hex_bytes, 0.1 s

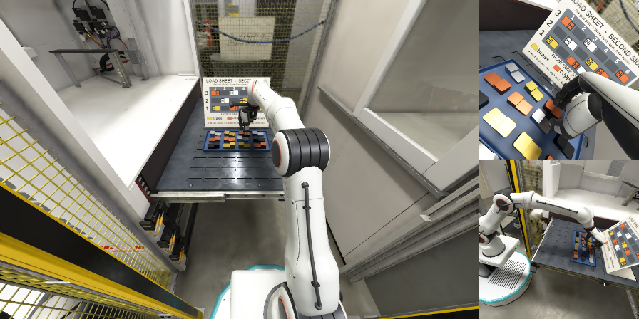R 31 487 801, 1 100 -1, -20 1 98, 35, tips 21 38 176, 33 94 178, 9 94 178, -14 57 94, -30 55 84. Base. Head 0 42. Camera 562, 0 67 74, 100 0 0

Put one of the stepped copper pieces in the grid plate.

81C841819800800800BE6800800800800800800800800800800800800800800800800800800800800
